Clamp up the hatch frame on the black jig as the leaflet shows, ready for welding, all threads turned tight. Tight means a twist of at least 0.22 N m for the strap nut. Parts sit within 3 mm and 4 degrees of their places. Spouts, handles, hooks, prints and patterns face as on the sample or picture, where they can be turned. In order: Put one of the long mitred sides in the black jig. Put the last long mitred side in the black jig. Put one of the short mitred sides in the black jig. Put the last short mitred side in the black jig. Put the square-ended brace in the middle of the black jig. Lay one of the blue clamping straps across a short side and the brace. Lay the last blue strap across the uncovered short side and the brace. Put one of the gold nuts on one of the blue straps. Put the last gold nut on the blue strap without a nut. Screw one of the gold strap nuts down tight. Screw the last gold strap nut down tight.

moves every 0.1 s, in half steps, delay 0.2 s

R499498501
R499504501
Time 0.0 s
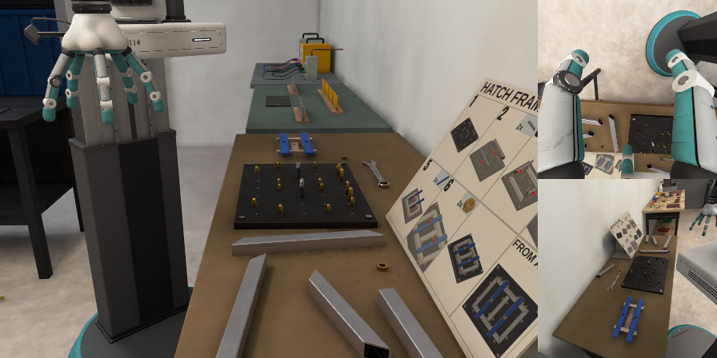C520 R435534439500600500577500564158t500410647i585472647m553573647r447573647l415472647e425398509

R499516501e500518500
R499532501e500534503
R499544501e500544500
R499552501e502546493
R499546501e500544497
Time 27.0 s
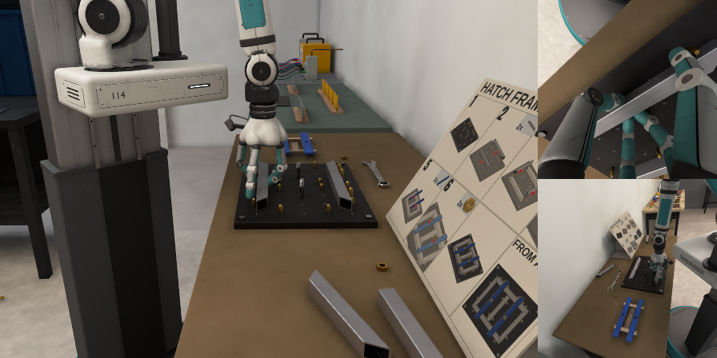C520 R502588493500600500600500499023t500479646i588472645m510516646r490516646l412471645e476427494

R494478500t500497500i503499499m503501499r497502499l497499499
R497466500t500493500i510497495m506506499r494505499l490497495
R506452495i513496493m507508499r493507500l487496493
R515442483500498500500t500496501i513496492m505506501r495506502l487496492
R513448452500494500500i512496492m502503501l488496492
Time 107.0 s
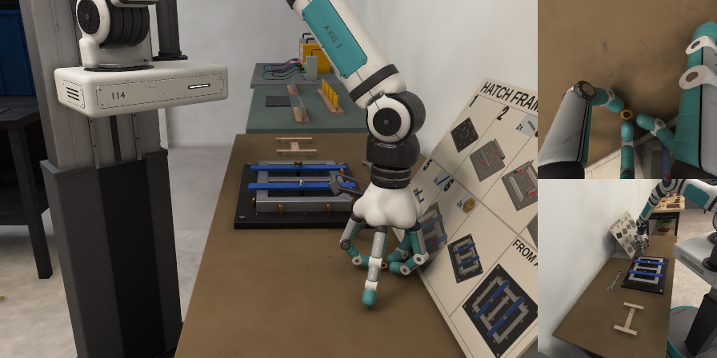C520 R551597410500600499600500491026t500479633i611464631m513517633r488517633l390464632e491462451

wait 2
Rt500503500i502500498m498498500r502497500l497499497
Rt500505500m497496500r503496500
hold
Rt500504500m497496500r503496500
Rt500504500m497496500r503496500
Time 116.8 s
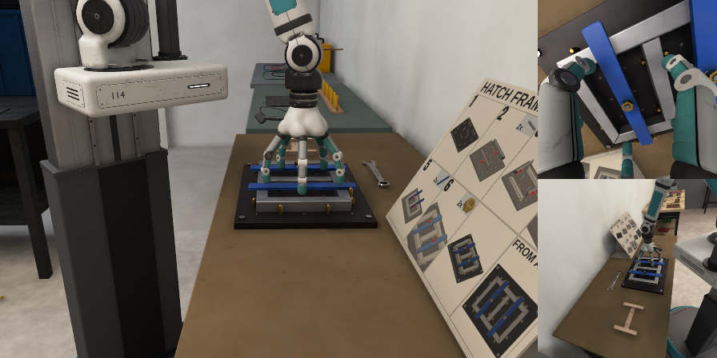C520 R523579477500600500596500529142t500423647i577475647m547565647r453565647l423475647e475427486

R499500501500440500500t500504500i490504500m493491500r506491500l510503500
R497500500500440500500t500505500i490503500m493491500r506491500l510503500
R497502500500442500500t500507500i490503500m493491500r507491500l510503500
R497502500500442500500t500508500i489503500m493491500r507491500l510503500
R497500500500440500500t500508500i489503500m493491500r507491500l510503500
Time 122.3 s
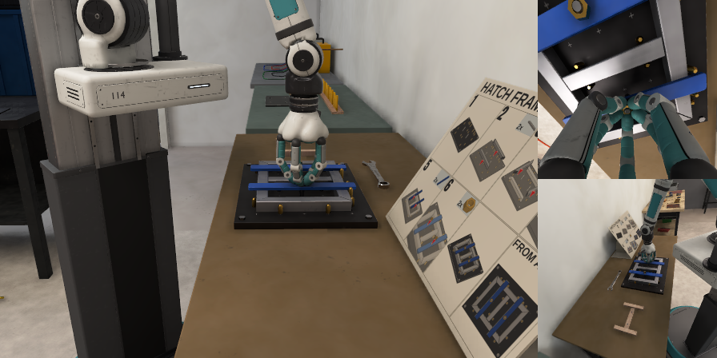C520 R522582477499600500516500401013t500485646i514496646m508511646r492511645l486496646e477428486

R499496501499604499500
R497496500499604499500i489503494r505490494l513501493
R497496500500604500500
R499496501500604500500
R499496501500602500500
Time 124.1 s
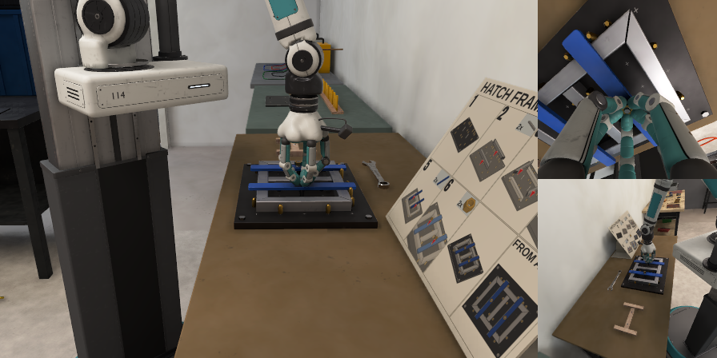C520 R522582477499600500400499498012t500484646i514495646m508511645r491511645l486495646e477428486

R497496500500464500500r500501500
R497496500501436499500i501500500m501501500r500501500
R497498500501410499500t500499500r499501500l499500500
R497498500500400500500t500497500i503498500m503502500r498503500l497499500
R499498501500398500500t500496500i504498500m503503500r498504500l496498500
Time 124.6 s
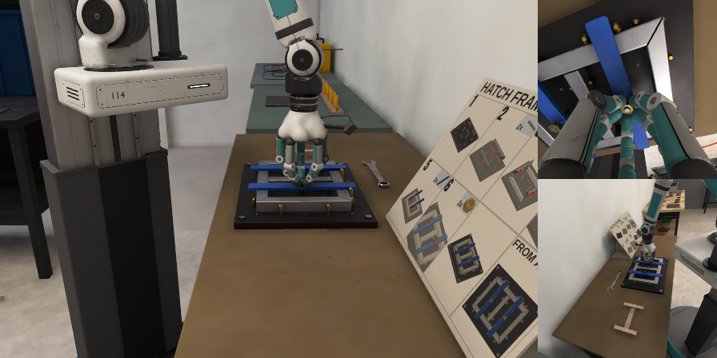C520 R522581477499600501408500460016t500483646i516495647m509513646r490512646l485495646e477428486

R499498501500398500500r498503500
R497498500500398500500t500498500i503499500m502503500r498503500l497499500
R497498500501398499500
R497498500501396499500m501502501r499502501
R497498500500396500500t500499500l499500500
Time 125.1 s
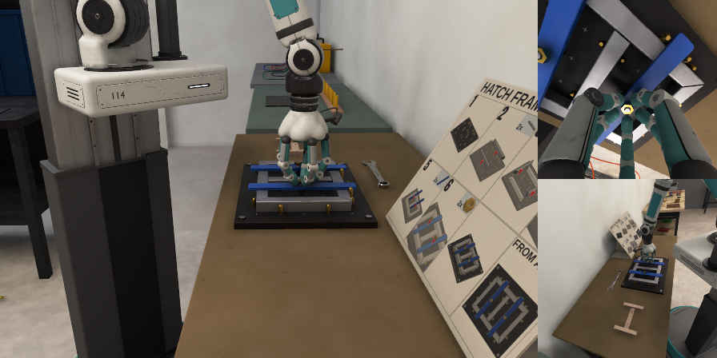C520 R522581477499600500481500402025t500479646i520493647m512516646r488516646l481493646e477428486

R497498500500398500500
R497498500500398500500l499500500
R497498500500398500500
R497498500500398500500
R497498500500398500500
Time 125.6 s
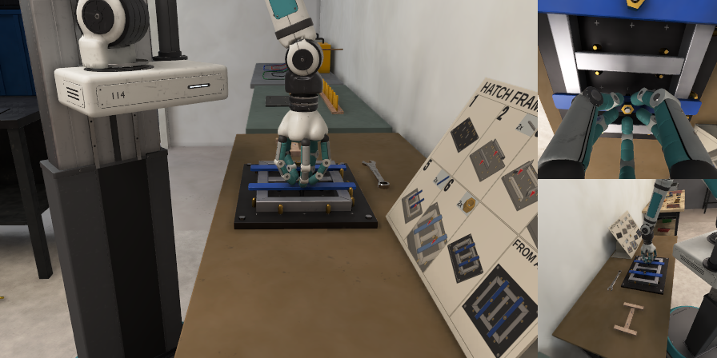C520 R522581477500600500570500429028t500478646i521493647m513518647r487518647l479493646e477428486

R497498500500396500500
R497498500500396500500
R497498500500398500500
R497498500500398500500
R497498500500398500500
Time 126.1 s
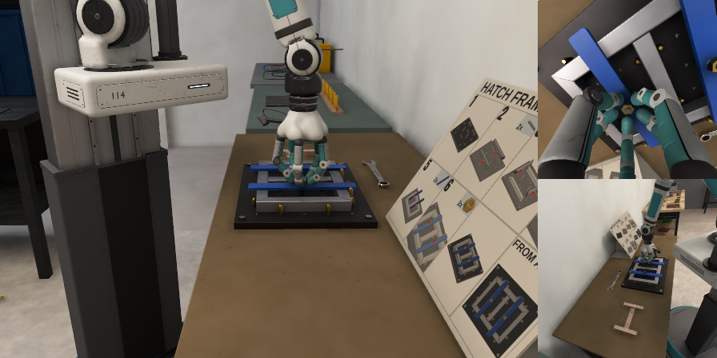C520 R522581477500600499598500518028t500478646i521493647m513518647r487518647l479493646e477428486

R497498500500398500500
R497498500500398500500
R497498500500396500500
R499498501500396500500
R499498501500398500500
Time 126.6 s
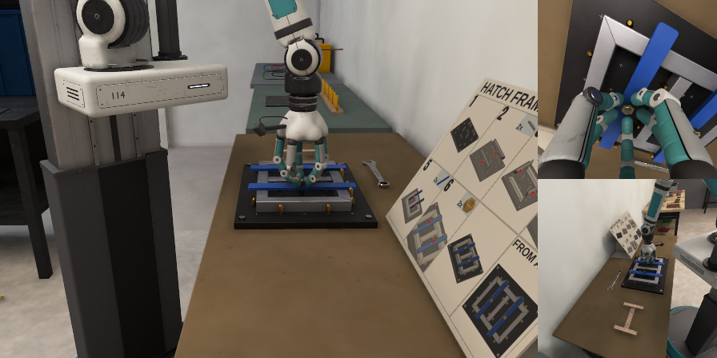C520 R522581477500600500541500591028t500478646i521493647m513518647r487518647l479493646e476428486

R497498500500398500500
R497498500501404499500
R497498500501440499500
hold
hold
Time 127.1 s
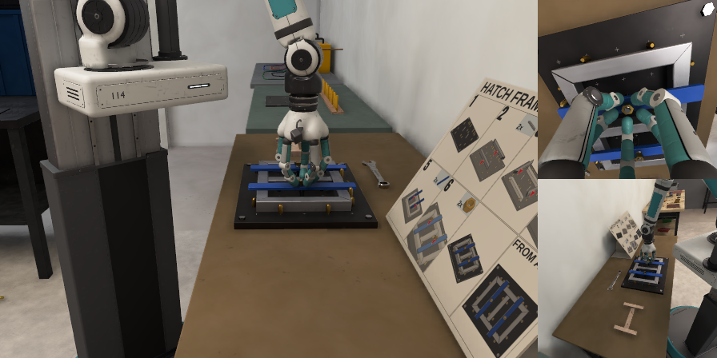C520 R523581477500600501453500588028t500478646i521493647m513518647r487518647l479493646e476428486

R497498500500500500500
hold
Rt500501500i498501500m499498500r501499500l501501500
R497498500500504500500t500504500i495502500m497495500r503496500l504502500
R497498500500506500500
R497498500500510500500t500504500i495502500m497495500r503496500l504501500
R497498500500518500500t500504500i496501499m497497499r503496499l505501500
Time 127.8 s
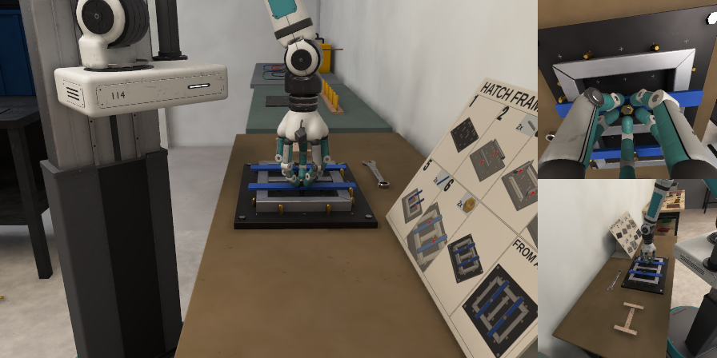C520 R522581477500600501451499587023t500480646i518494647m511515647r488516647l481494646e476428486

R499498501500552500500t500504500r502497499l504501500
R499498501500586500500t500501499i496501498m497496498r502497498l503501498
R497498500500602500500t500504497i492503495m495493495r505493495l507502495
R497498500500604500500t500507495i487504492m491489492r508489492l511504492
R497498500500604500500i488504493m491489492l511504493
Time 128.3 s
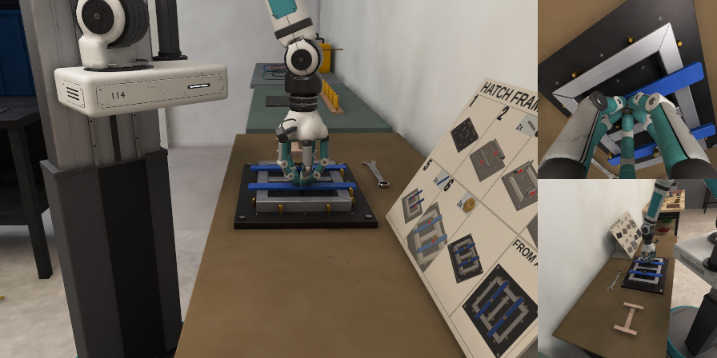C520 R522581477500600501497499600014t500484646i514495646m509512647r491513646l485495646e476428486

R497500500500604500500t500501500i497502499m496496498r502496499l502501500
R499502499499606501500i496502498m496496498r502496498l503501499
R497502497499606501500t500501500i495503497m495495497r503495497l504502498
R496504498500604500500t500503499i493503496m495494496r504494496l505502497
R496504498500604500500t500503498i492504495m494493495r504493495l506502496
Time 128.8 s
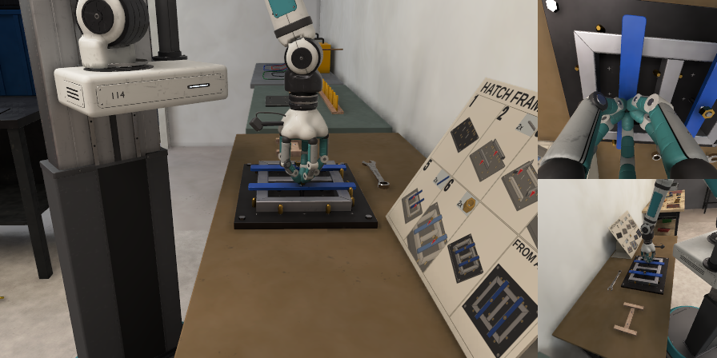C520 R523580477500600500582500557007t500487644i510496644m507508645r494510644l489496644e476427486

R496504498500604500500t500504497i491504494m493493494r505492494l508503495
R496504498500604500500r505492495
R496504498500606500500
R496502498500606500500
R494502500500604500500
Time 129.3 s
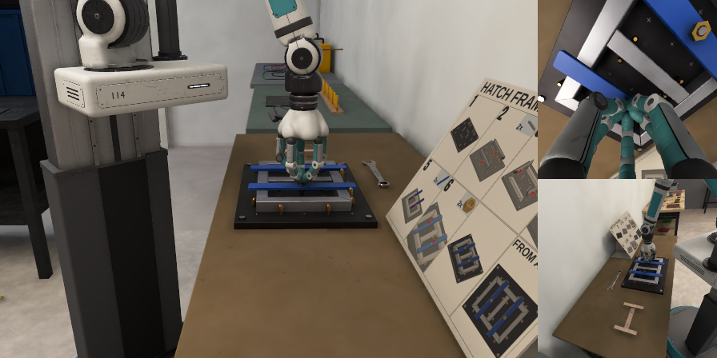C520 R523581477500600500593499463006t500488643i510495644m507508645r494509644l489496644e476427486

R494504500500604500500
R496504501501606501500
R496502501501606501500t500502499
R496502501500604500500
R496502501500604500500
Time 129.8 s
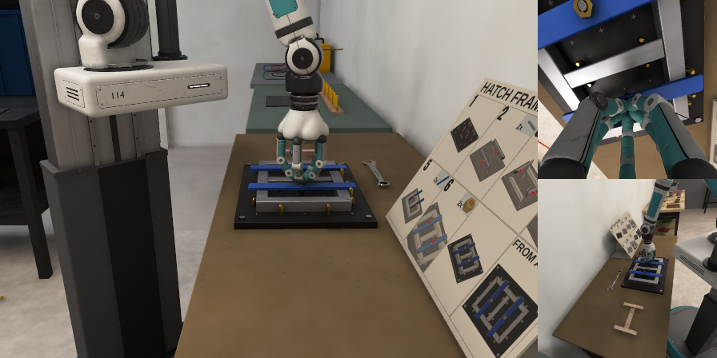C520 R523581477500600500519500402005t500489643i510495644m507508644r494509644l489496644e476427486

R496502501500604500500
R496502501500604500500
R496502501500606500500
R497502503500606500500
R499502501500604500500
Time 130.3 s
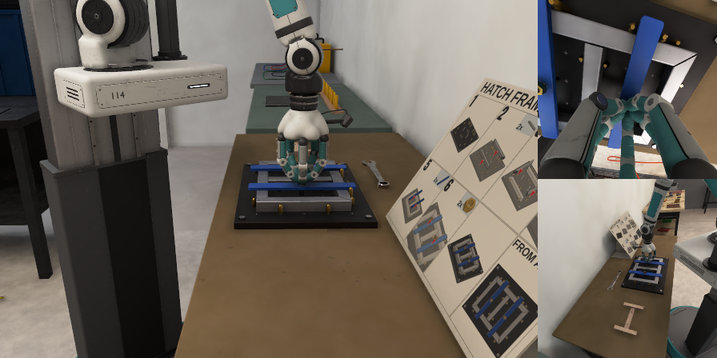C520 R522581477500600500429500429005t500489643i510495644m507508644r494509644l489496644e476427486

R499502501500598500500
R499502501500562500500
hold
hold
hold
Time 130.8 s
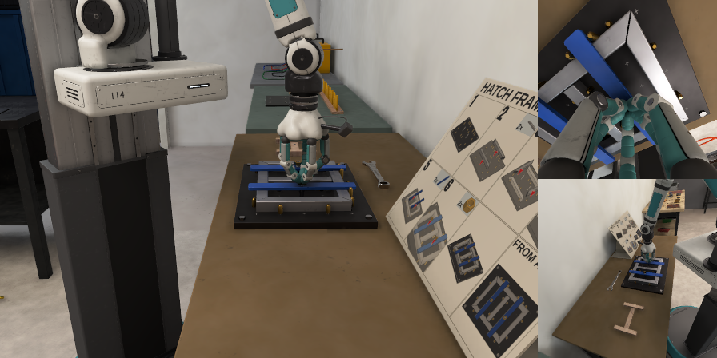C520 R522581477499600500400499499005t500489643i511495644m507508644r494509644l489496644e476428486

R499502501501496499500t500501499i492504495m494494495r504494495l506502496
R499502501501490499500t500496502i500501499m499501499r500500499l500500499
R499502501500478500500t500491503i508499501m504508501r495506501l493498502
R499502501500462500500t500489504i510497503m506510503r493509503l490497503
R497502500500434500500i511497503m506509503
R497498500500408500500i506498502
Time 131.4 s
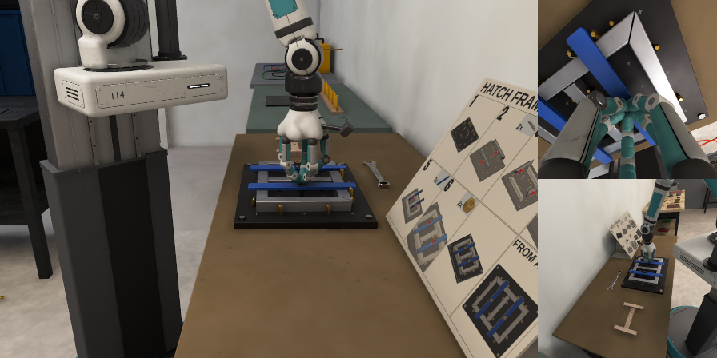C520 R522581477499600500400499491010t500486644i512495644m508510644r493510644l487496644e476428486

R497498500501396499500i502500500m501502500
R497498500501394499500
R497498500500394500500
R497498500500392500500
R497498500501394499500
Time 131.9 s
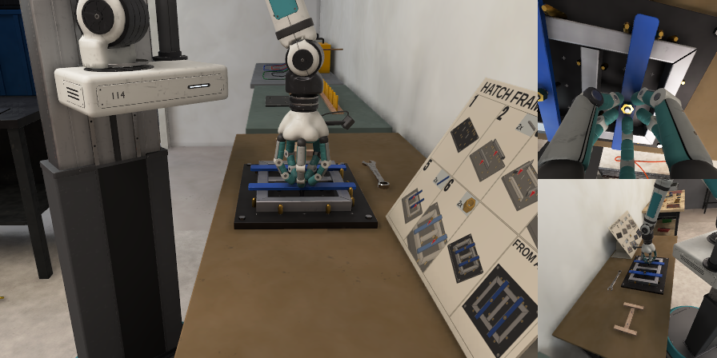C520 R522581477499600500439500421029t500477647i521493646m513518647r487518647l479493646e477428486

R497498500501394499500
R497498500500394500500
R497498500500394500500
R499498501500394500500
R497498500500394500500
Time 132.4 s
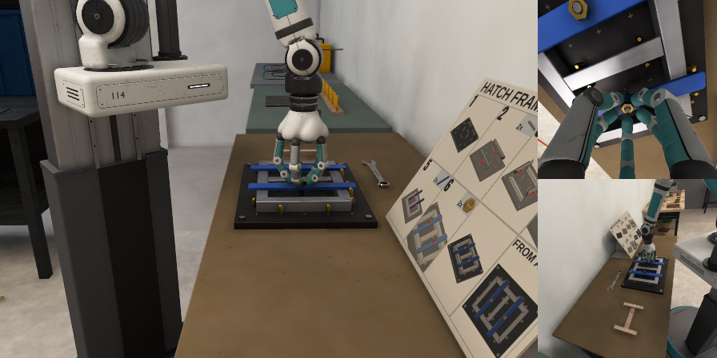C520 R522581477499600500534500406029t500477647i521493646m513518646r487518647l479493647e477428486

R497498500500396500500
R497498500500398500500
R497498500500398500500
R497498500501398499500
R497498500501400499500
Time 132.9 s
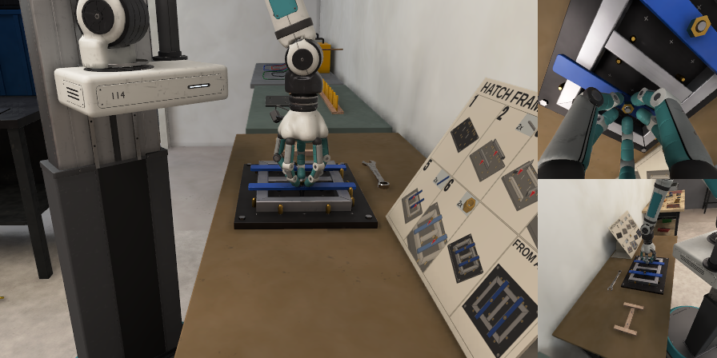C520 R522581477500600499597500477029t500477647i521493646m513518646r487518647l479493647e477428486

R497498500500400500500
R497498500500398500500
R499498501500398500500
R497498500500398500500
R497498500499398499500
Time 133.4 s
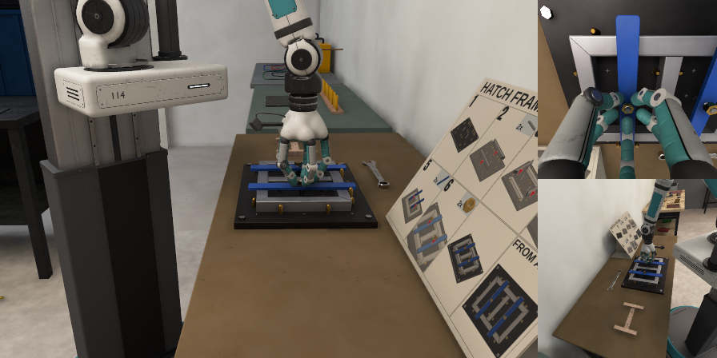C520 R522581477500600500575500566029t500477647i521493646m513518646r487518647l479493647e476428486

R497498500499400499500
R497498500500400500500
R497498500500418500500
R497498500500458500500
hold
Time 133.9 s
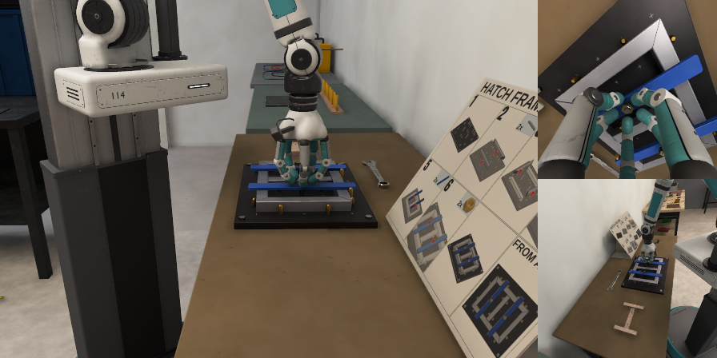C520 R522581477500600500489500599029t500477647i521493646m513518646r487518647l479493647e476428486

hold
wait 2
R499500501
hold
R497500500
hold
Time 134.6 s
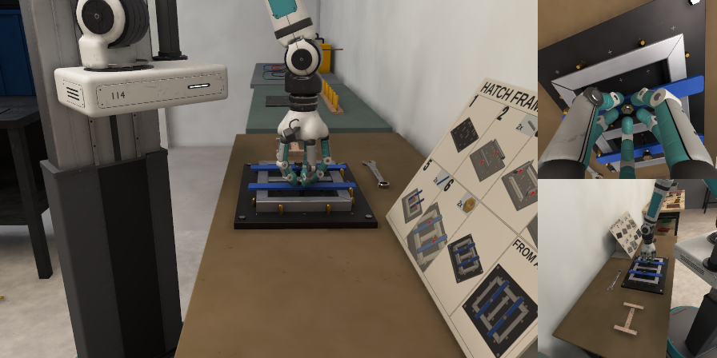C520 R522581477500600500471500596029t500477647i521493646m513518646r487518647l479493647e476428486

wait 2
R497498500500502500500t500504500i498500500m499498500r502497500l503501500
R497498500500506500500t500506500i496501500m498496500r503496500l505501500
R499498501500510500500r503495500l505502500
R499498501500518500500t500505500i496501500m497496500r504495500l505502500
R497498500500550500500i496501500m497496500l504502500
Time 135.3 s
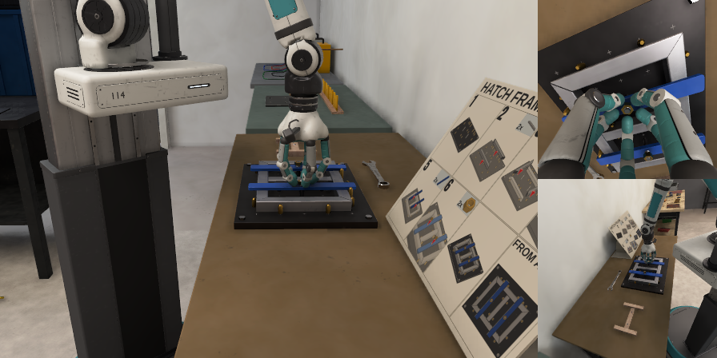C520 R522581477500600500473500596024t500481647i520494646m512517647r488516647l481494647e477428486

R497498500500586500500t500501500i499500500m499500500r501498499l501500500
R496498501500600500500t500504497i496501497m497497497r503495496l505501497
R496500501499602499500t500507495i492503494m495493494r506490493l510502493
R497500500499604499500t500509495i489504493m493490493r507488492l513504492
R497500500500604500500t500505497i495502497m496495497r504492495l506502496
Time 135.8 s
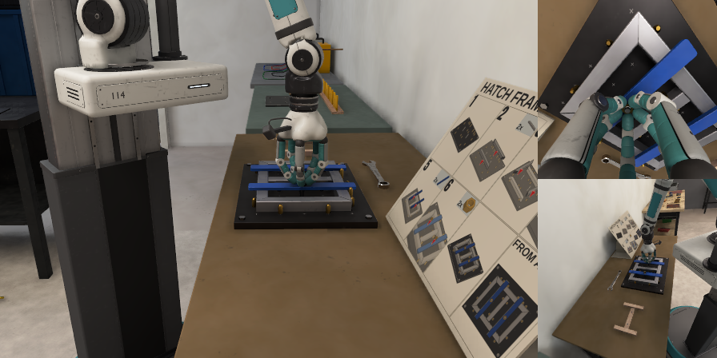C520 R523581477500600500529500596015t500485647i515495646m509513646r492513647l485495647e477428486

R497502500500604500500t500501499i498501499m498499499r502497498l502501499
R496502501500604500500t500501500i497501499m498498499r503496498l503501499
R496502501500602500500t500502499i496502498m497497498r503495497l504502498
R496502501500602500500t500503498i495502497m496496497r504494496l505502497
R497502500501604499500t500504498i494502496m496495496r505494495l506503496
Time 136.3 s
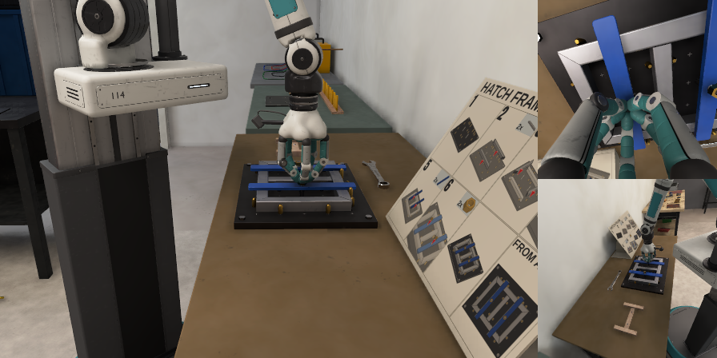C520 R523581477500600499596500529006t500489644i512496643m507509644r494509644l490496643e476428486

R497502500501604499500t500505498i493503496m495494496r506493495l507503496
R496502501500602500500t500504498
R496502501500602500500
R497502500500604500500
R497502500500604500500
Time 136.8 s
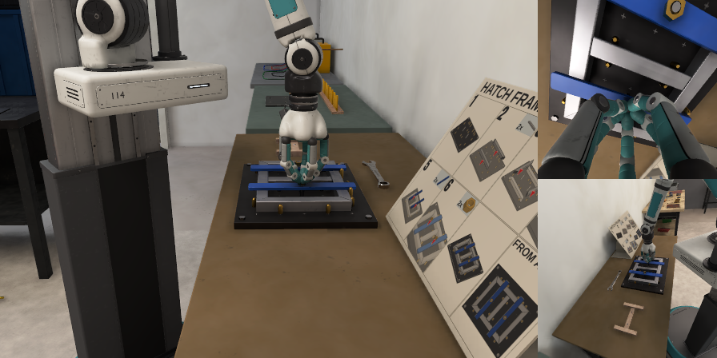C520 R522581477500600499578500438005t500490643i512496643m507509644r494509644l490497644e476428486

R497502500500604500500
R497502500500604500500
R497502500500602500500
R497502500500602500500
R497502500499604499500
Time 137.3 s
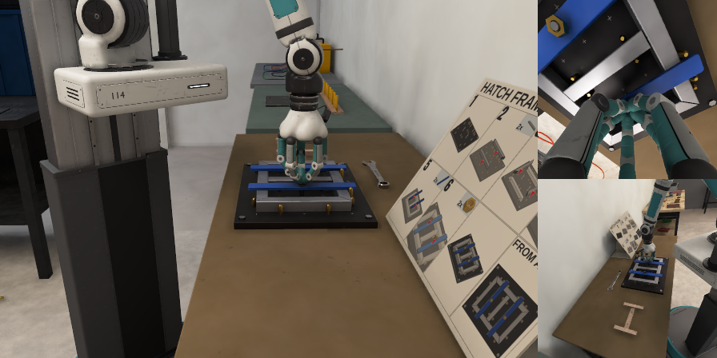C520 R522581477499600500492500400005t500490643i512496643m507509644r494509644l490497644e477428486

R497502500499604499500
R497502500500604500500
R497502500500604500500
R497502500500600500500
R497502500499568499500
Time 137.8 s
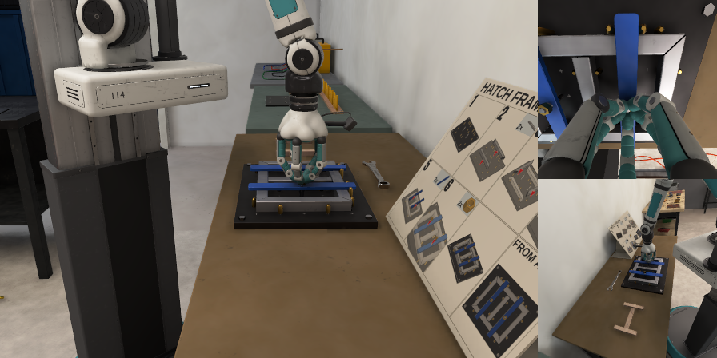C520 R522581477499600500413499451005t500490643i512496644m507509644r494509644l490497644e477428486

hold
R497502500500504500500
hold
hold
R497502500500496500500
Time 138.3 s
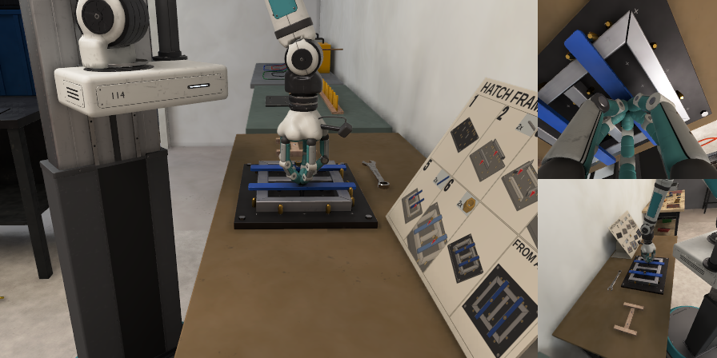C520 R522581477500600500400500499005t500490643i512496644m507509644r494509644l490497644e476428486

R497502500500490500500t500501499i495502497m497497497r503495496l505501497
R497502500500478500500t500494501i502499500m501503500r498502499l497499500
R499502499500462500500t500489503i508498503m505508503r494508502l490497503
R499502499500434500500t500489503i509497503m506509503r493510503l489496503
R497500500500408500500i508497503l491497503
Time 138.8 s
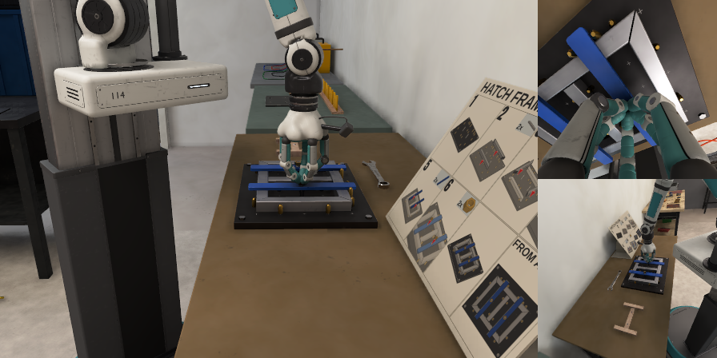C520 R522581477500600500400500492006t500489643i512496643m507509643r494509644l489497643e477428486

R497498500501396499500i504499501l496498501
R497498500501394499500
R497498500500396500500
R499498501500396500500
R499498501500396500500
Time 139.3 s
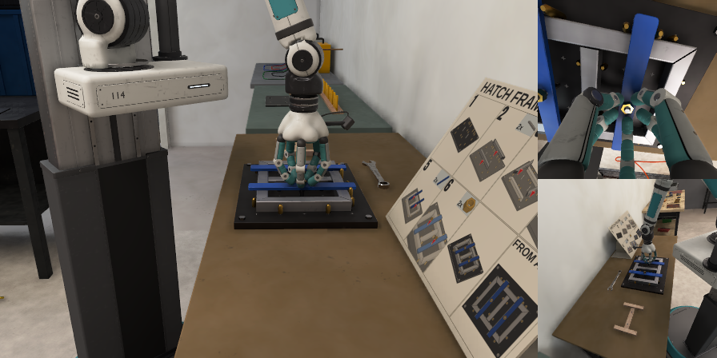C520 R522581477499600500438500421028t500478646i521493646m513518646r487518647l479493647e477428486

R497498500500398500500
R497498500501398499500
R497498500501398499500
R497498500500398500500
R497498500500396500500
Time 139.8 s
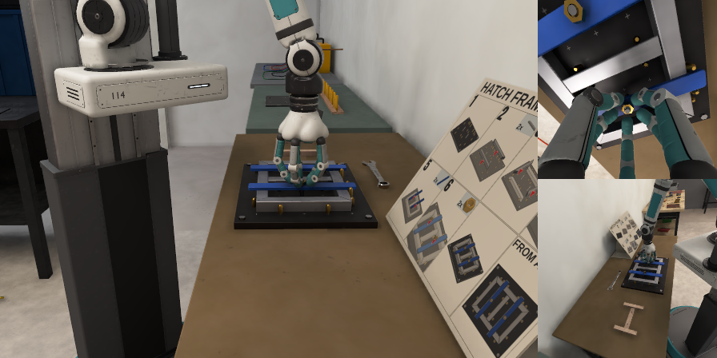C520 R522581477500600500531500405029t500478646i521493646m513518646r487518647l479493647e477428486

R497498500500396500500
R497498500500398500500
R497498500500398500500
R497498500500398500500
R497498500500398500500
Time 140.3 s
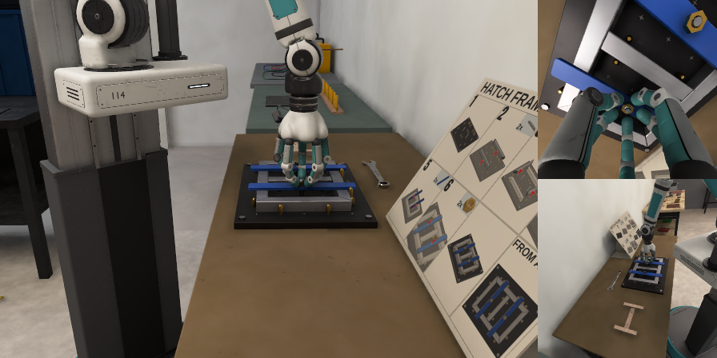C520 R522581477500600500596500472029t500478646i521493646m513518646r487518647l479493647e477428486

R497498500500398500500
R497498500501396499500
R497498500501396499500
R497498500500398500500
R499498501499398499500
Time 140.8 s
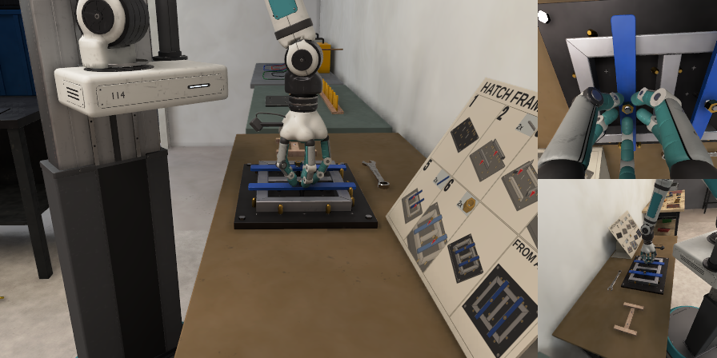C520 R522581477500600500577500563029t500478646i521493646m513518646r487518647l479493647e477428486

R499498501499398499500
R497498500500398500500
R497498500500402500500
R497498500500436500500
R497498500500476500500
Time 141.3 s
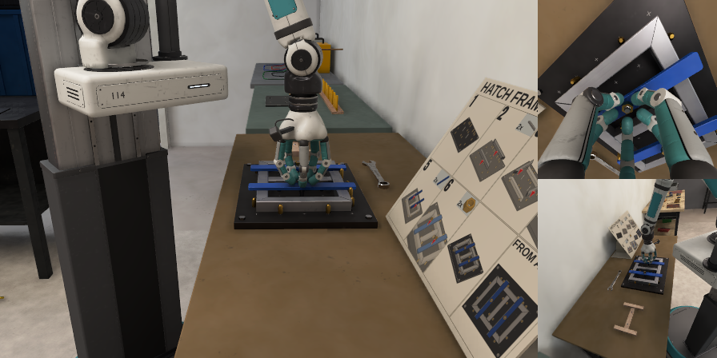C520 R523581477500600500492500600029t500478646i521493646m513518646r487518647l479493647e477428486

hold
hold
R497498500500502500500t500501500i499500500m500499500r501499500l501501500
R497498500500506500500t500505500i496501500m498496500r503496500l505502500
R497500500500510500500i495501500m497496500
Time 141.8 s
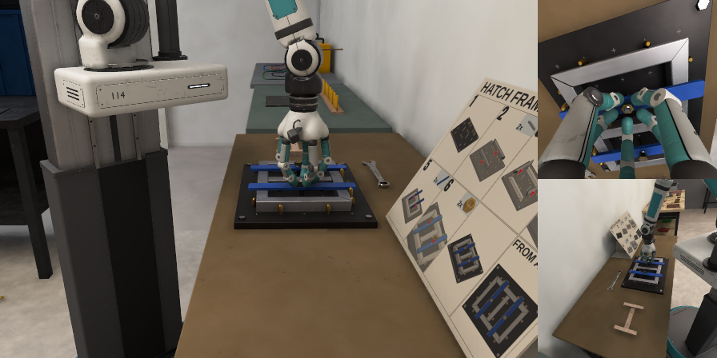C520 R522581477500600500464500593029t500478646i521493646m513518646r487518647l479493647e477428486

R497500500500518500500t500505500i495501500m497496500r503496500l505502500
R497498500500550500500t500505500i495502500m497496500r503495500l505502500
R497498500499584499500t500501500i498501499m499498499r502498499l502501499
R496498501499600499500t500504497i493502496m496494496r505494496l507502496
R496498501500602500500t500507496i489503494m493491494r507490493l512503493
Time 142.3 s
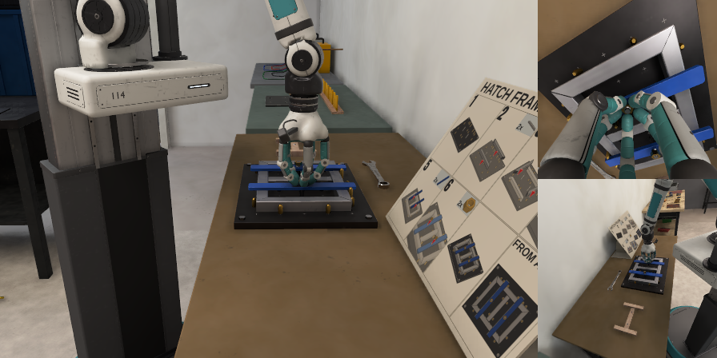C520 R523581477500600500493500600016t500485647i515495647m510513647r490513647l485495647e477428486

R497498500500602500500t500508496i489504494m493491494r507489493l512504493
R497500500500602500500t500502500i497502499m498498499r502496498l504501499
R497502500500602500500t500501500i496502498m497497498r502496498l504501498
R497502500500602500500t500502499i495502497m496496497r503495497l505502497
R497502500500600500500i494503496m496495496r504494496l506502496
